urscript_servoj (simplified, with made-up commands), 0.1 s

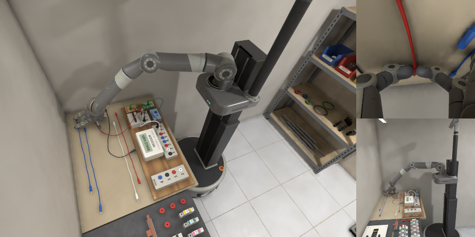R joints 23 84 21 54 122 -50 -138, 781 -282 869, 18 -45 -87, 98 8 16, 4, tips 0 -17 158, 30 109 169, 0 11 161, -30 105 171. Torso joints 969. Base. Camera 702 679 1952, -34 -55 -76, -91 40 11
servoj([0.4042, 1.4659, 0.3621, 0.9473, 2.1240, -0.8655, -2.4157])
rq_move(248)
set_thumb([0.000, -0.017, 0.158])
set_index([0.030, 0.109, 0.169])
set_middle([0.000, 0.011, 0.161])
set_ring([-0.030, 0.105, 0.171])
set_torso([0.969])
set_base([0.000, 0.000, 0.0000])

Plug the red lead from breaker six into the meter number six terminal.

servoj([0.4069, 1.4547, 0.3645, 0.9583, 2.1279, -0.8752, -2.4177])
rq_move(255)
set_thumb([0.000, -0.008, 0.154])
set_index([0.030, 0.106, 0.171])
set_middle([0.000, -0.004, 0.152])
set_ring([-0.030, 0.097, 0.176])
set_base([0.000, 0.000, 0.0003])
